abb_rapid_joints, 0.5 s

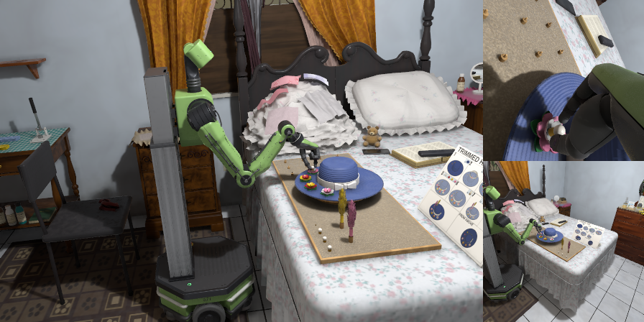R joints 24 -3 117 -100 -33, 550 -156 116, 15 -29 -95, 89 45 0, 9, tips 15 30 124, 15 63 126, 7 44 68, -10 42 60. Torso joints 534. Base. Camera 60 -1944 872, 9 93 -36, 99 -12 -7
MoveAbsJ [23.8,-2.5,117.5,-100.4,-33.2], vmax, fine, tool0;
g_MoveTo 8.8;
Set_thumb [14.6,29.9,124.2];
Set_index [15.1,63.3,125.6];
Set_middle [6.7,44.1,67.6];
Set_ring [-10.0,42.2,60.4];
Set_torso [534.0];
Set_base [0.0,0.0,0.0];

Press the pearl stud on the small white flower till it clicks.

MoveAbsJ [25.6,-2.2,118.3,-102.9,-32.7], vmax, fine, tool0;
g_MoveTo 9.3;
Set_thumb [14.7,29.7,124.2];
Set_index [15.3,63.6,125.5];
Set_middle [6.6,43.8,72.4];
Set_ring [-10.0,39.9,65.6];
Set_base [0.2,0.0,0.0];
